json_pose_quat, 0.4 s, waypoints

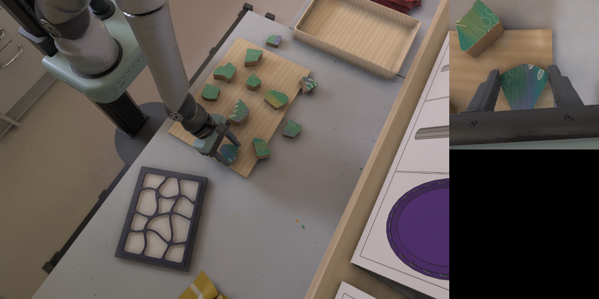R 545 -25 35, 61 6 -79, 9 -100 0, 57. Camera 673 -229 758, -20 26 -94, 85 53 -3
{"arm": {"position": [0.545, -0.025, 0.035], "rotation": [0.015, -0.945, -0.044, -0.324], "gripper": 0.057}}

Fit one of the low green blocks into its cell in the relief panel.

{"arm": {"position": [0.538, -0.038, 0.079], "rotation": [0.001, -0.946, -0.002, -0.325], "gripper": 0.044}}
